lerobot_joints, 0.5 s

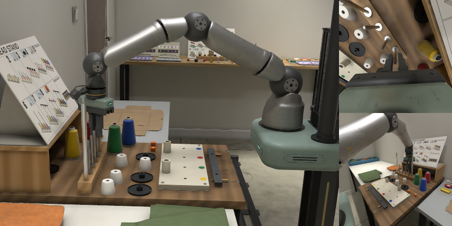R joints -5 55 20 62 -17 65 -36, 686 174 917, 0 0 -100, 87 -50 0, 14. Torso joints 519. Camera 442 1478 1353, 1 -96 -27, -100 -1 2
{"j1.pos": -5.2, "j2.pos": 55.1, "j3.pos": 19.6, "j4.pos": 62.2, "j5.pos": -17.5, "j6.pos": 65.3, "j7.pos": -35.8, "grip.pos": 13, "t1.pos": 519.1}

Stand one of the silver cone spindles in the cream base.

{"j1.pos": -5.1, "j2.pos": 54.0, "j3.pos": 20.0, "j4.pos": 61.5, "j5.pos": -17.3, "j6.pos": 67.1, "j7.pos": -37.0, "grip.pos": 0, "t1.pos": 519.2}
